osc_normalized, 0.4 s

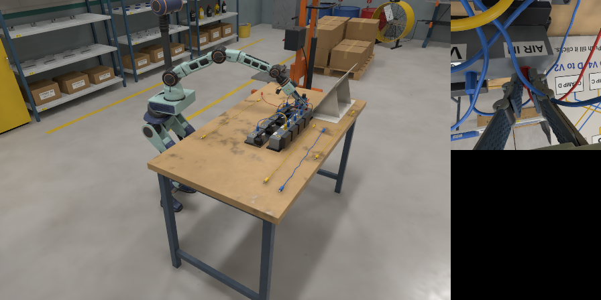R 875 155 100, 68 10 -73, -15 99 0, 13. Base. Camera 1184 -1739 944, -35 77 -53, 92 40 -2

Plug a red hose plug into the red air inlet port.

[0.000, 0.000, 0.000, 0.001, -0.004, -0.001, 0.58, 0.000, 0.000, 0.000]
